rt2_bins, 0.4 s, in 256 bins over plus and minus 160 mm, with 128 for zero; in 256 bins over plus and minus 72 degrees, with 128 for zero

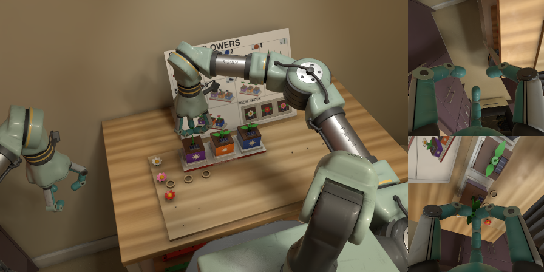R 557 27 141, -2 0 -100, -100 8 2, 6, tips 0 -17 133, 7 4 132, -7 5 132. L 447 387 146, 0 -1 -100, 30 -95 1, 42, tips 0 29 133, 25 -14 133, -25 -14 133. Base. Camera -115 177 847, 66 -18 -73, -29 -96 -3

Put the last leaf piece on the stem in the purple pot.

0 129 129 120 129 130 122 255 128 128 128 128 128 128 128 128 128 128 128 128 128 128 128 180 128 128 128 128 128 128 128 128 128 128 128 128
